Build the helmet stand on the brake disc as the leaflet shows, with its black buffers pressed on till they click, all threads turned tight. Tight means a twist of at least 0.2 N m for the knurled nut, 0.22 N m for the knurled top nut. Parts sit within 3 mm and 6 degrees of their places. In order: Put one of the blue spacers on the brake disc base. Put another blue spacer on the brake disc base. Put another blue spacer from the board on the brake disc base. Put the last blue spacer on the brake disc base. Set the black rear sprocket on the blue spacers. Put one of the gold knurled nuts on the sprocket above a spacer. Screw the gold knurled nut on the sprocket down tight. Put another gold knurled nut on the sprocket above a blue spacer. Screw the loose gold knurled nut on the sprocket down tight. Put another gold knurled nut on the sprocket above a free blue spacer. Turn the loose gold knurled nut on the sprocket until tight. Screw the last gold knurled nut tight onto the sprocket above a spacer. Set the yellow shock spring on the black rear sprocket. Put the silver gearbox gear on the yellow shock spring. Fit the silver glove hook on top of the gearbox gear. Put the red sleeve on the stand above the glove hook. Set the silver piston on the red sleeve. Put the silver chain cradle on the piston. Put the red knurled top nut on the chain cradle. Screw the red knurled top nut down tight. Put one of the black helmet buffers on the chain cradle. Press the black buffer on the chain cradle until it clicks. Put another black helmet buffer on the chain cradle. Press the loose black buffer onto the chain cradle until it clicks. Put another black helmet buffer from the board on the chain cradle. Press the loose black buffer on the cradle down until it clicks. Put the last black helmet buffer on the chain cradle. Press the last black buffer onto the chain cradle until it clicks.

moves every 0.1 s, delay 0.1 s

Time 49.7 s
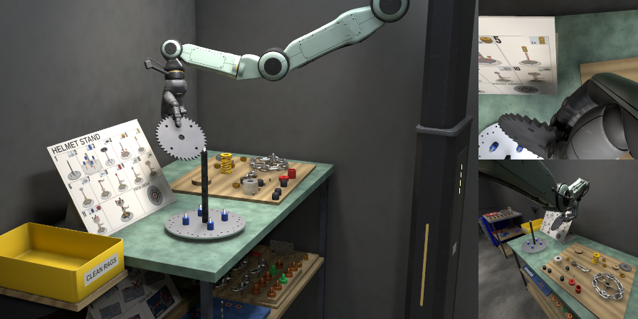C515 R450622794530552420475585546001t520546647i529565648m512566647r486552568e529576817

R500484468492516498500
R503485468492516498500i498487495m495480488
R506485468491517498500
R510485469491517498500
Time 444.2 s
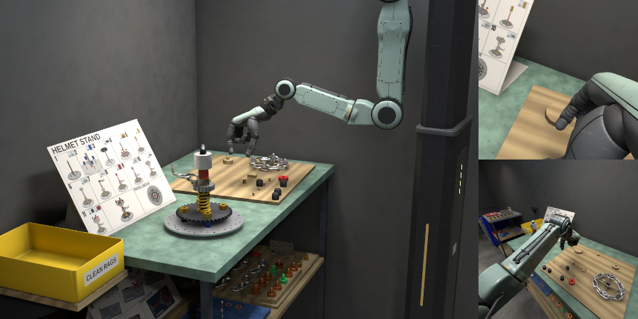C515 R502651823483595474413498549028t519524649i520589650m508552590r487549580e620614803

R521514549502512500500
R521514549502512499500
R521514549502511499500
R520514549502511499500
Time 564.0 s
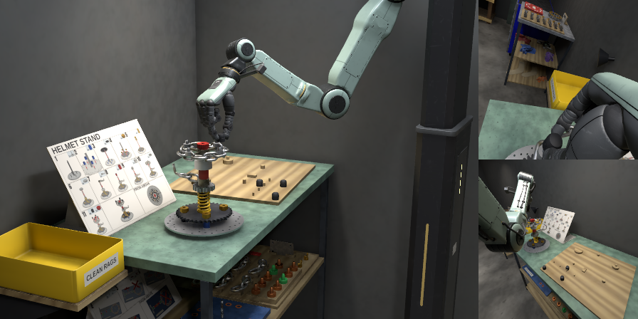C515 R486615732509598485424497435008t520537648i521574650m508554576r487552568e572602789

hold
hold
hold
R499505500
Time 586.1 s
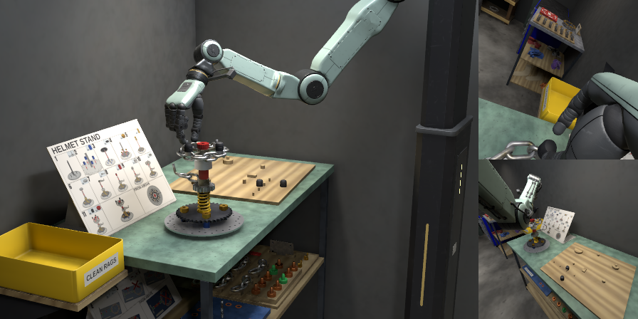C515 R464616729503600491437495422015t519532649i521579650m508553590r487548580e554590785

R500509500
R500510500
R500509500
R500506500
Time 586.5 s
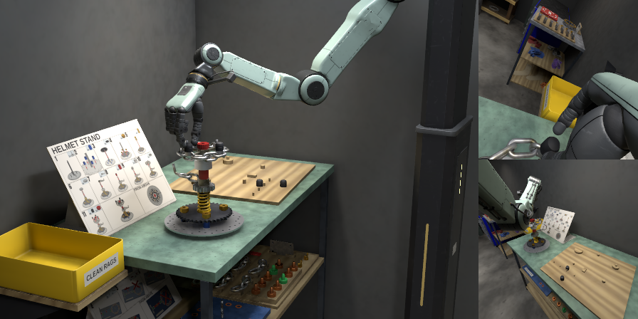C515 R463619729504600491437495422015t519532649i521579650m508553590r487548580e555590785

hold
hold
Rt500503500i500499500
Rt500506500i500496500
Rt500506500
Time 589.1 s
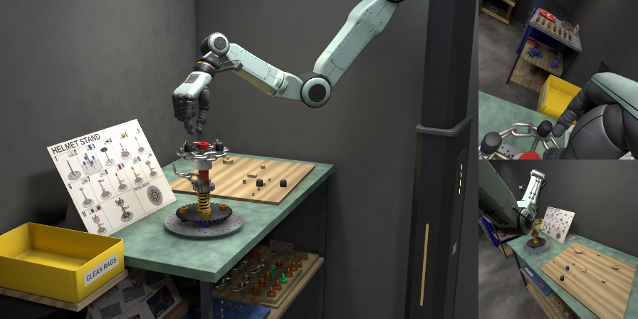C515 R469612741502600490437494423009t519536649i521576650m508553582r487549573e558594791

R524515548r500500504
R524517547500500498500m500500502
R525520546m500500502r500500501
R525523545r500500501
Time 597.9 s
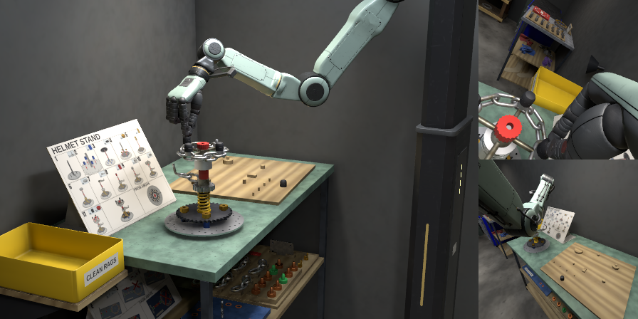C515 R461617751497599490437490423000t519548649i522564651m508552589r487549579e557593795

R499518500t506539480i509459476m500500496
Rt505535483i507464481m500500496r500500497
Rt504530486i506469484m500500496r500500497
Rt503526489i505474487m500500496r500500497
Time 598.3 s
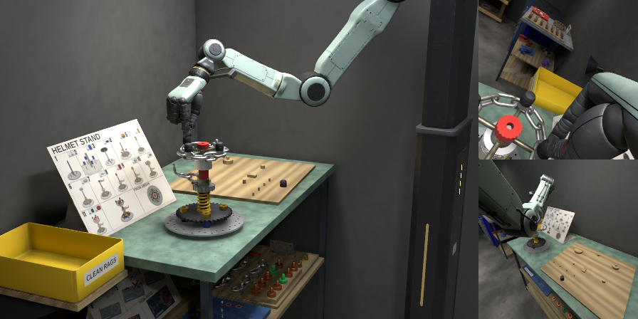C515 R461617751496599490437490423000t519548648i523561650m508553584r487549575e557594795

Rt503521492i504478491m500500497r500501497
R500517500t502518493i503481492
R499508500503500496500t501513496i502487495m500500501r500500501
R499499499504500495500t501507498i500495498m500500506r500499505
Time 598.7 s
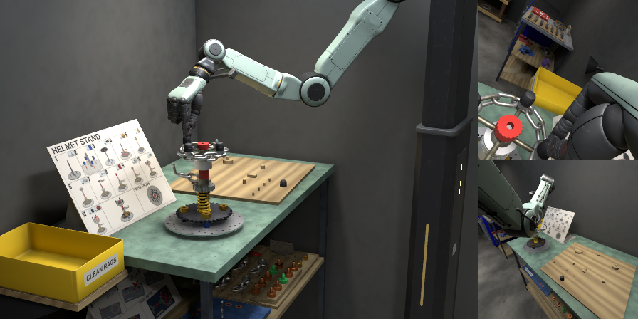C515 R461617751496599490437490423000t519548648i523561650m508553580r487549571e557594795

R500497499t500498500i498506500m500500509r500499507
R500498500501500499500t501494500i498512501r500500506
Rt500490500i498511500
Rt500488500i498512500
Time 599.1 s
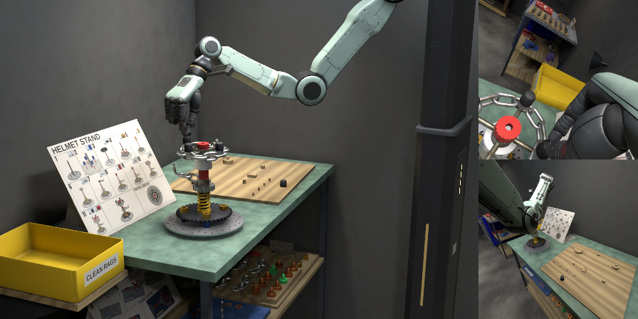C515 R460616751500600494436495423000t519546648i522566650m508552588r487548578e555592794

Rt500490500i499509499
Ri499506500
hold
hold
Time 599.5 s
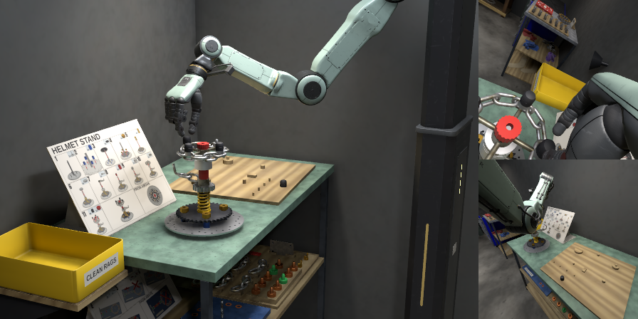C515 R461616751501600494437495423013t519534648i521579650m508553589r487549579e555592794

R501504501
R501509501
R500511500
R499510499
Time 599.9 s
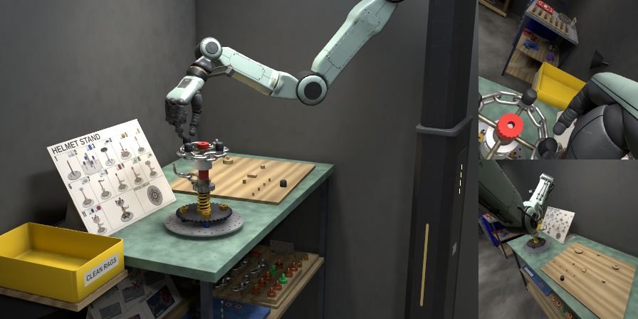C515 R461618751501600494437495423014t520533648i520579650m508553589r487549579e555592794

R500506500
hold
hold
Rt500502500i500498500
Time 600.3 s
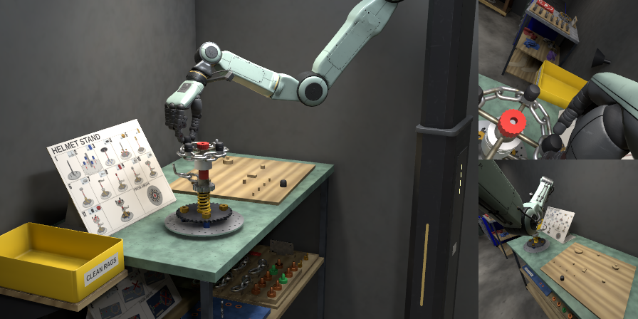C515 R461620751501600494437495423014t520533648i520579650m508553589r487549579e556593794

Rt500505500i501494500
hold
Rt500504500i501494500
Rt500501500i500497499
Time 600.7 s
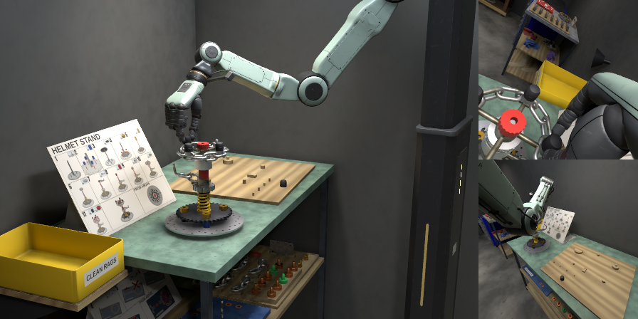C515 R461620751500600494437495423009t520536649i521576651m508553589r487549579e556593794

Rt500504499i500495498m500500497r500500497
Rm500499496
R500499500t500506499i501493499r500500496
R500497500m500500496r500500497
R500495500m500500496r500500497
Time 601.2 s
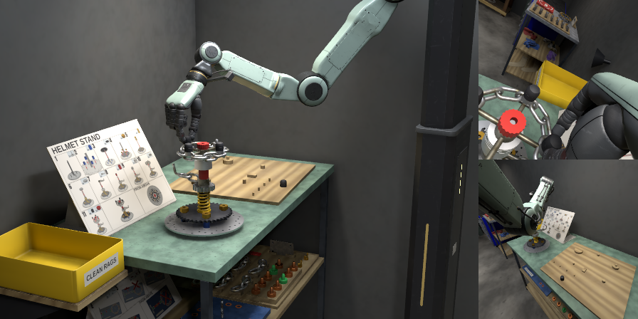C515 R461620751501600494437496423008t520536649i521575650m508552586r487549576e556593794

R500495500m500500496r500501497
R500495500
Rt501506498m500501498r500501498
Rt501508498i501494498
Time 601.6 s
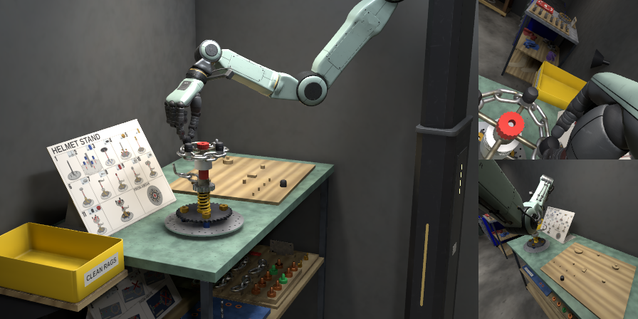C515 R460619751500600494437495423006t519537649i521573650m508552581r487550572e555593794

hold
R501499501t501504499i501496499
R506488506t500501500i500499500
R513478513499499500500t500499500i500501500
R524484524498499500500m500500501r500500501
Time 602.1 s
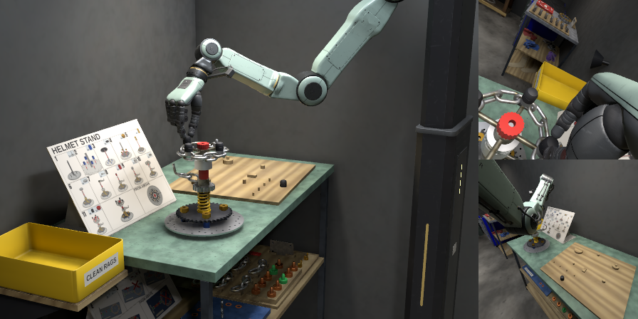C515 R461617752500600494437495423003t520540648i521572650m508553580r487550571e556593795

R533497533498499500500t500493500i499507500m500499504r500499504
R536510536499499499500t500491500i499509500m500498505r500499506
R535519535500499498500i499508500m500498505r500499506
R534524532m499499504
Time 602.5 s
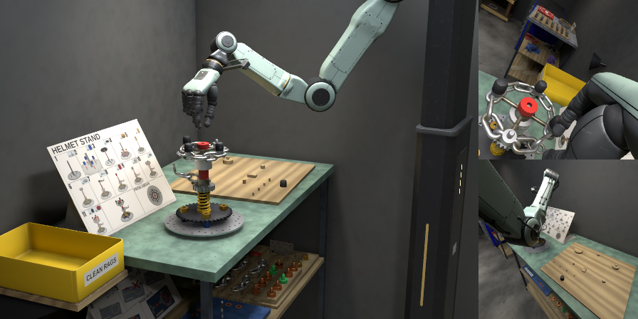C515 R474614764500600491437493422012t520534648i521578650m509552584r487549575e565599801

R533526532r500499502
R533527532t500500501m500501502
R533527532m500501502r500500501
R533527532
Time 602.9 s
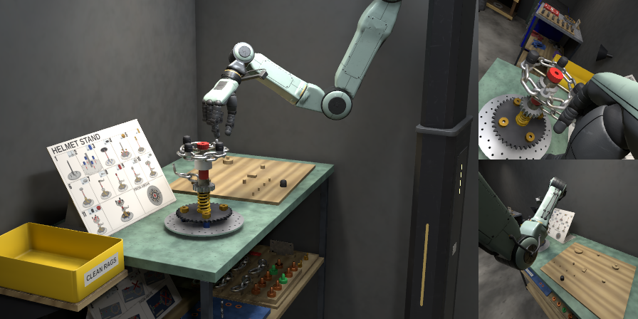C515 R488625778501600491438493422018t519529648i520582650m508551588r487548579e580607806

R532528532501500498500m500501501
R532528531
R532527531
R531526532
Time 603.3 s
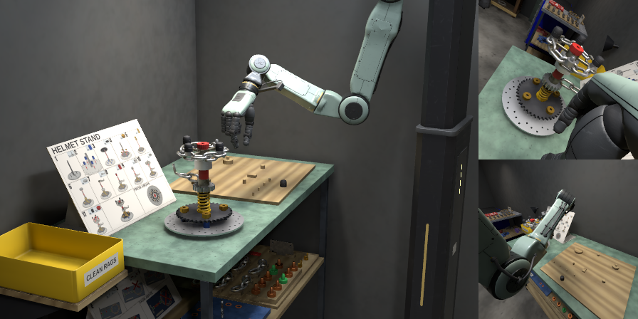C515 R503637792502600491438494422018t519530649i520583650m508552589r487548580e596612809

R532527532
R532527532
R532527531
R531528531500500499500
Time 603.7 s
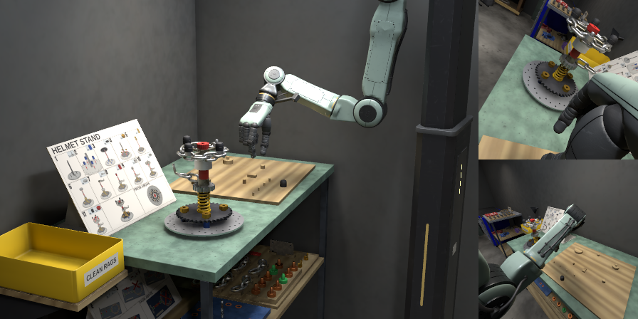C515 R517648807502600491438494422018t519530649i520583650m508552589r487548580e609614808

R531528531500501499500
R531530530501501498500
R530531527
R522529521
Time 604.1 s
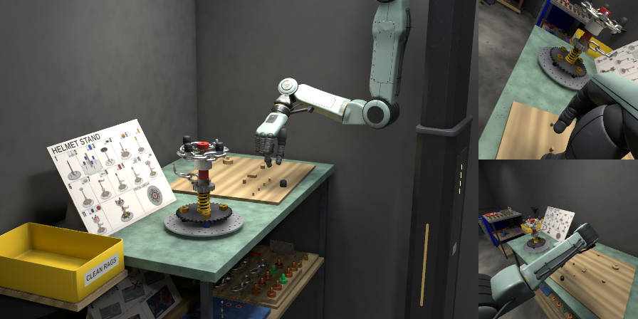C515 R531661820502600490437494423018t519530649i520583650m508552589r487548580e616614805

R514526513
R506516506501500499500
hold
hold
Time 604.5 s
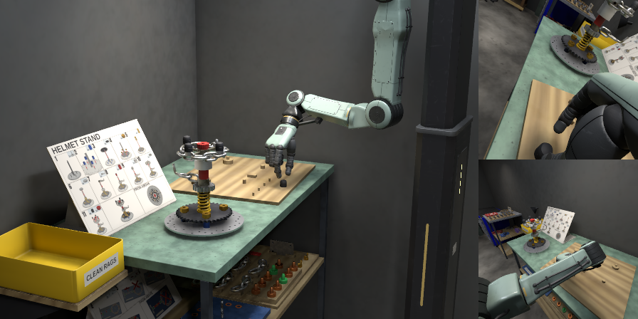C515 R538672826503599491437495423018t519530649i520583650m508552589r487548580e618614804

hold
R500508500
R499516500t500503500i500497500
R499518500t500507500i500494500
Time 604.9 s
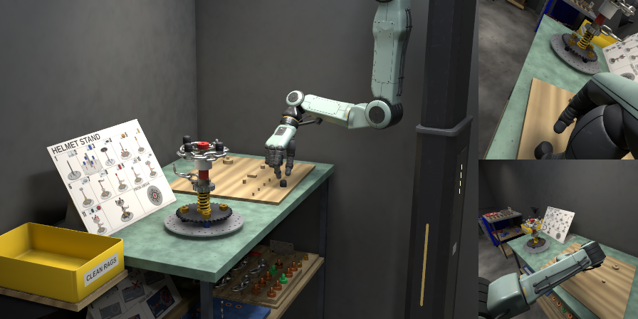C515 R538673826504600491437495423018t519530649i520583650m508552589r487548580e618614804

R500515500500501500500
R500509500t500506500i501494500
R500503500500500500500t500506500i501494500
Rt500503499i500497499
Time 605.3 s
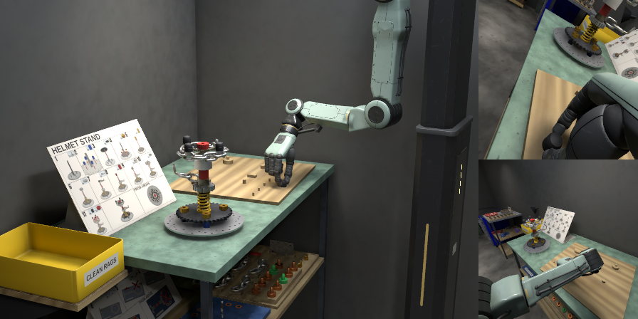C515 R538679826504600491436495423009t520536649i521577650m508552589r487548580e617614804

Rt501508497i501492497m500500498r500500498
R500498500t501514495i502486495m500500496r500500496
R500486499t501516495i502485495
R498473497m500500496r500500496
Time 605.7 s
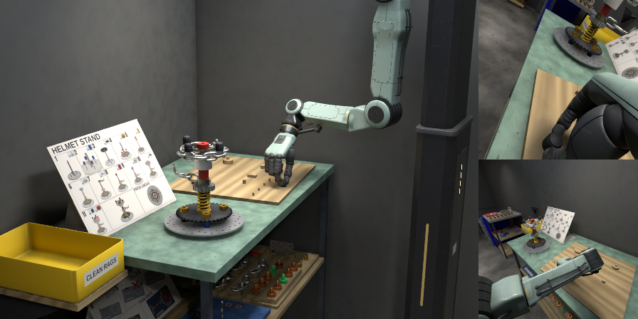C515 R538679826504600491436496423007t520538649i521575650m508553587r487549578e617614804

R490466487m500500496r500500497
R482465476t502515496m500500496r500500497
R476467469m500500496r500500497
R474470466
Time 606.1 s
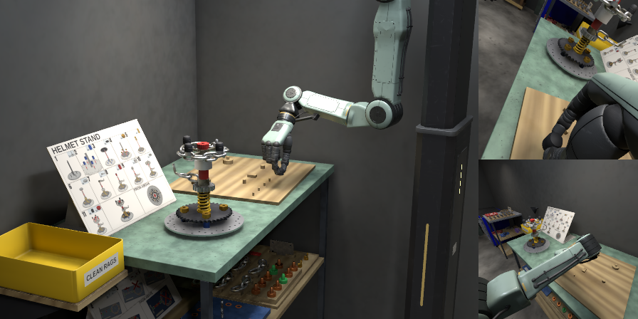C515 R534665821504600492436496423007t519538648i521575650m508553582r487549573e618614804

R473471466m500500496r500501497
R473470466
R474470466
R474470466m500501498r499501498
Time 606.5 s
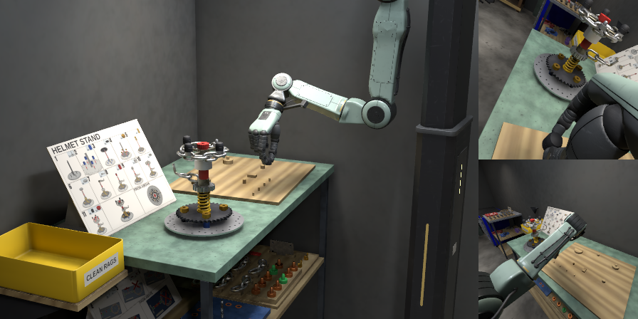C515 R522652806504600492436496423007t519538649i521575650m508553578r487549570e613614806

R473470466
R473469466
R473469466i502486496r500502499
R473470466
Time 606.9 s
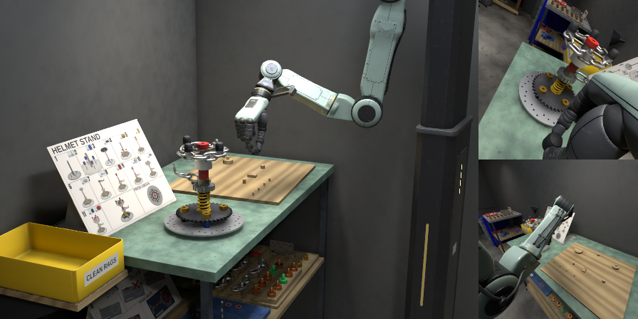C515 R511639791504600492436496423007t519538649i521575650m508554576r486550568e603613807

R473471467
R473471467499500501500
R473471466
R473472465
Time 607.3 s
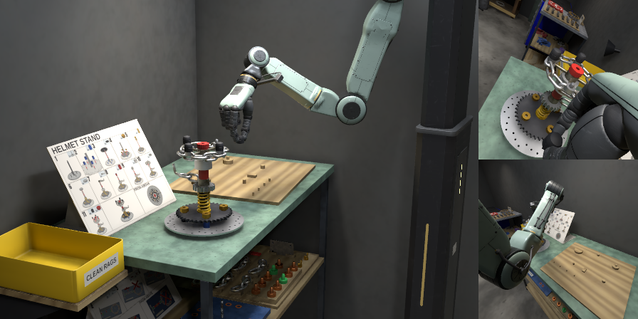C515 R499626776504600492436496423007t519539649i521575650m508554576r486552567e588610805

R473474463
R474479464
R478490470
R484501478
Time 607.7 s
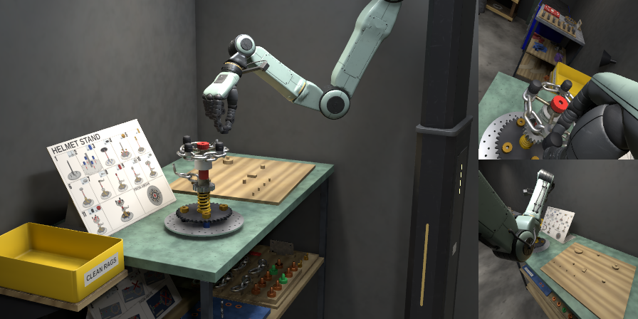C515 R487615760504600491436496423007t519539649i521575650m508554576r486552567e573604799

R492504489499500500500
hold
hold
hold
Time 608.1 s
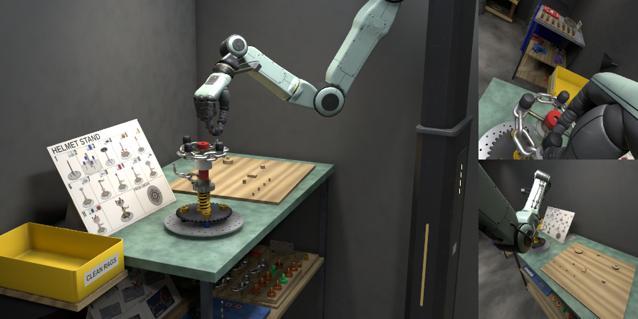C515 R482615754504599491436496423007t519539649i521575650m508554576r486552567e569602797

hold
R501505501
R502510502t502511497i502489497
R501513501t501504499i501496499
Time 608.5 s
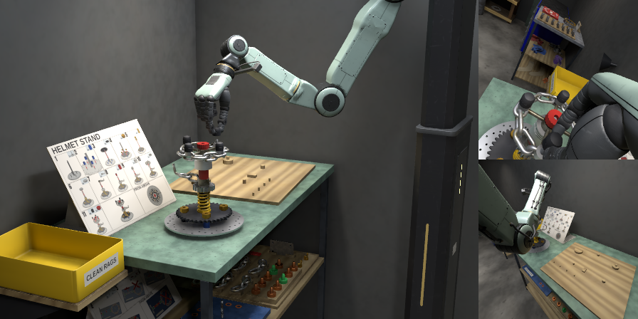C515 R483616754504599491436495423007t519539649i521575650m508554576r486552567e570602797

R501512501t500499500i500501500
R501507500
R500502500t500499500
R500494500t500499500i500500499
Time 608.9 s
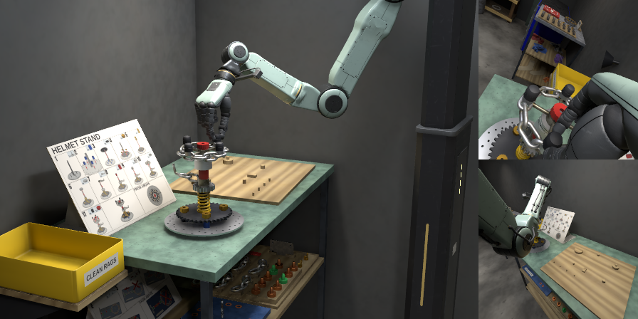C515 R483620754504599490436495423009t520538649i521578650m508554576r486552567e572603798

R500488501t500497500i500502500
R500490501t500496500
Rm500500501r500499501
Rm500499506r500498505
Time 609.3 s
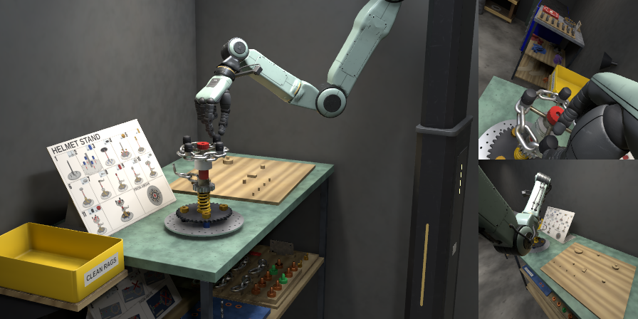C515 R483617755504599491436495423013t520535649i521579650m508554576r486552567e571603797

Rm500498509r500497508
R500499499t500502500i500498500m499499512r500497511
R501495499500500503500t500505500i500495500
R501491498500500506500i500494500
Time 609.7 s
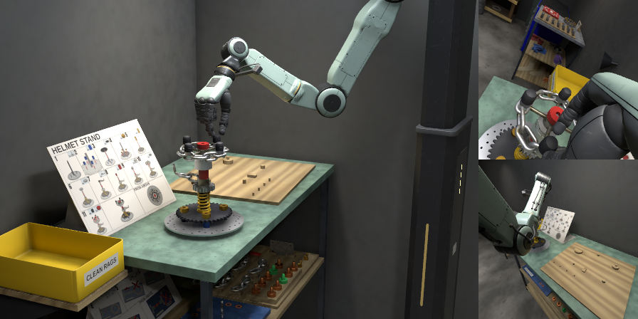C515 R483617754504599491436495423013t519533649i521580650m508552585r486549575e571603797

R501493499500500505500t500504500i500494500
Rt500504500i501494500
R500500500t500504500i501494500
Rt500504500i501494500
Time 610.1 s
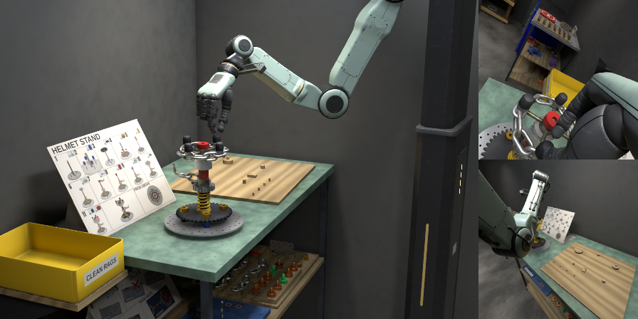C515 R483614754498600491437491423004t520539649i521572650m508552590r486548580e573604797

Rt500504500i501494500
Rt500504500i501494500
R500502500t499504500i500495500
R500505500t500504500
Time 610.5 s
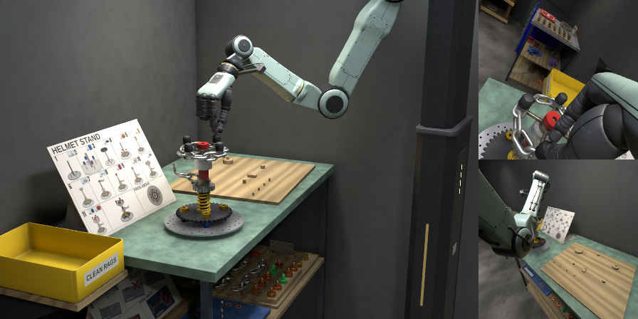C515 R483615754498600491437491423000t520544649i522565651m507552590r486548580e573604797

R500509500t500505500
R500510501t500502500i500499500
R501511501t501509497i502492497m500500498r500500499
R500515500t502520492i504480492m501500497r500500497
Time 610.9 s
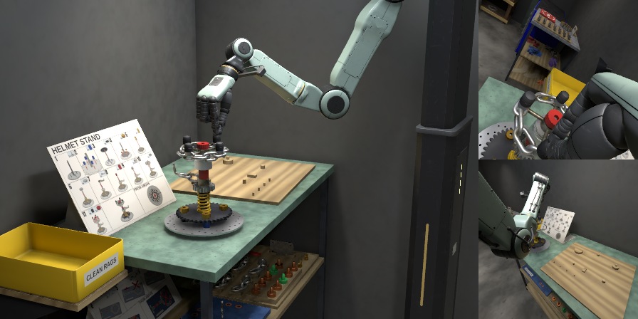C515 R483616754497599490437491423000t519547649i522562650m507552590r486548580e574604797

R500517500t505538481i508459477m501500496r500500496
R500517501t505539479i509457475m500500496
R500518501t505537481i508460477m500500496r500500496
Rt504532485i507464481m500500496
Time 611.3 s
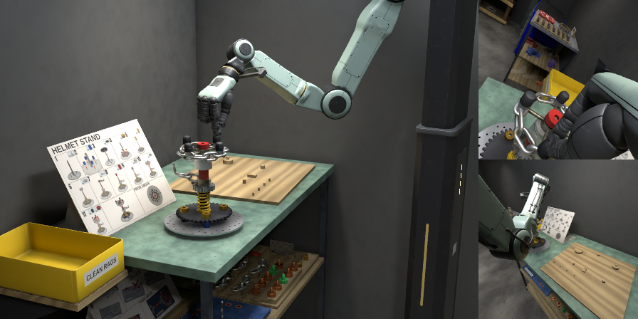C515 R483617754496599490437489423000t519548648i522562650m508552585r486548576e574604798

Rt503528488i506468485m500500496r500501497
Rt503523491i505473488m500500496r500501497
R500516500t502520492i504476489
R499507500503500496500t502514494i503484493m500500501r500500501
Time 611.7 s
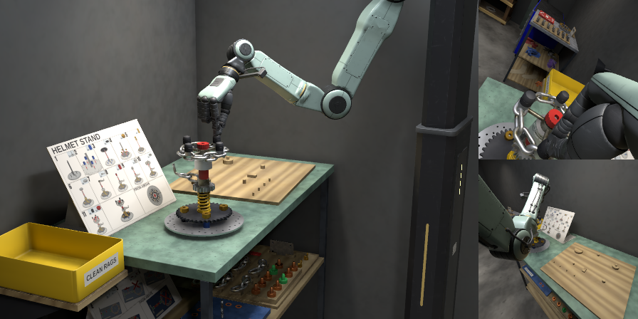C515 R483617754496599490437489423000t519548648i523561650m508553580r486549572e574604798

R499498500504500495500t501508498i501493498m500500507r500499506
R500497500503500497500t500497501i499504500m500499509r500499507
Rt500493501i498509500m500500507r500500506
Rt500491500i498514501m500500504
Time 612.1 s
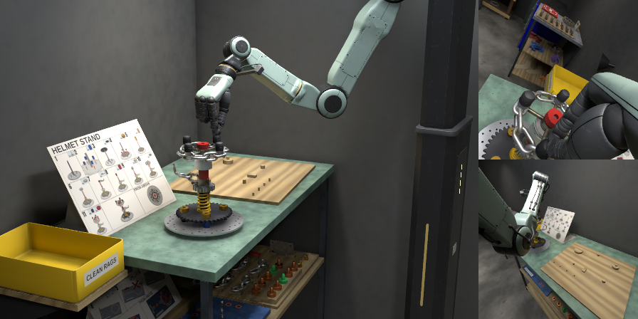C515 R482616754500600493436495423000t519548649i523562650m508552586r486548576e572603797

Rt500489500i498514500m500501502
Rt500490500i499511499
hold
hold
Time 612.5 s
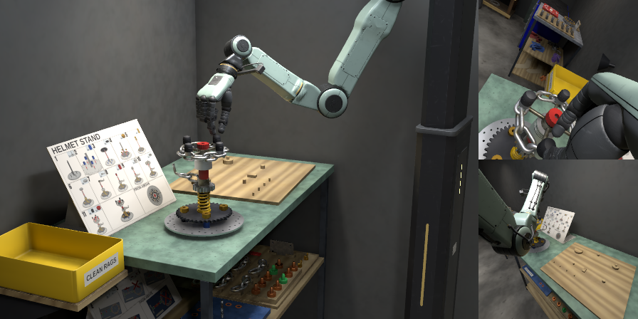C515 R483616754500600494436495423010t519536649i521577651m508553590r486549579e572603797

hold
R501499500
R500500500
R500504500
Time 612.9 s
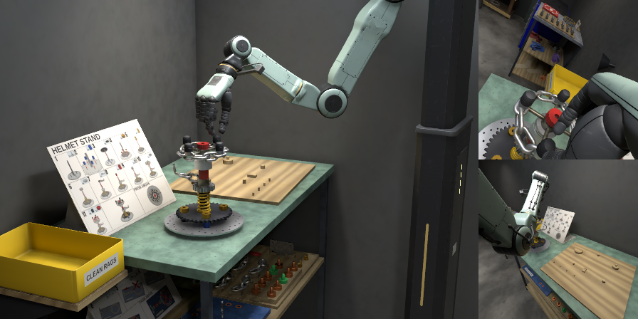C515 R483616754500600494436495423014t519533649i521580650m508553590r486549579e572603797

R500509500
R500511500
R500509500
R500505500
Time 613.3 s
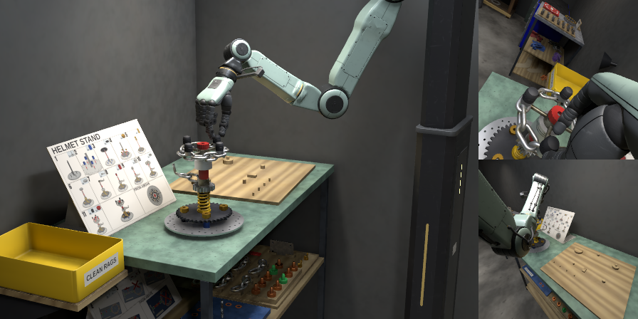C515 R483619754501600494437495423014t519533649i521580650m508553590r486549579e573604797

R500502500
hold
Rt500503500i499500500
Rt500506500i500496500
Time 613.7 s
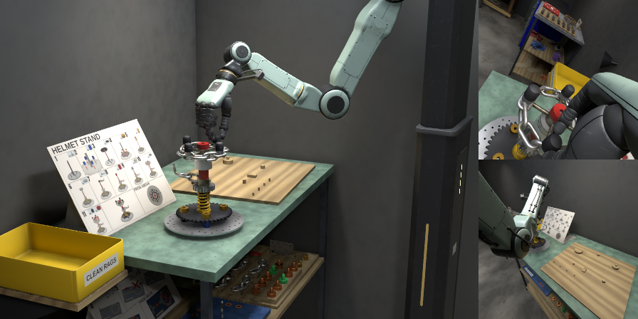C515 R483620754500600494436495423014t519533649i521580650m508553590r486549579e573604797

hold
Rt500505500i500496500
Rt500501500i500501500
Rt501504499i501496499m500500498r500500499
Rt501505498i501495499m500499496r500500496
R500499500t501506498
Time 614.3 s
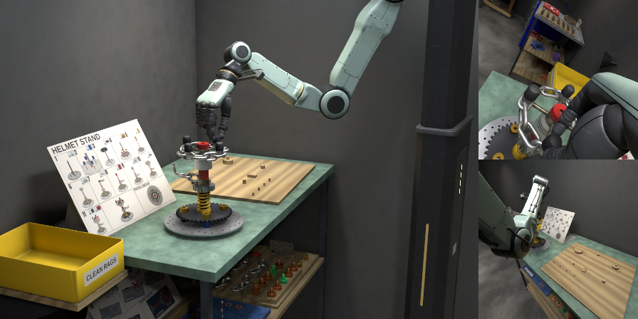C515 R483620754500600494436495423009t519537649i521577650m508553589r486549579e573604797

R500497500m500500496r500500496
R500495500t500506499m500500496r500500497
R500494500m500500496r500501497
Rm500500496
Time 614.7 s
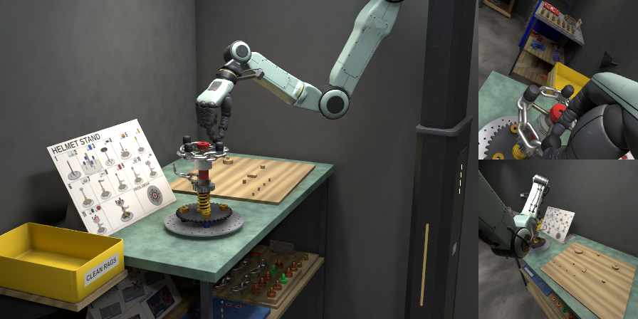C515 R483620754500600494436495423007t520538649i521576650m508552584r486549574e573604797

Ri500496499m500501497r500501498
Rt501504499
hold
R500498501t501503499
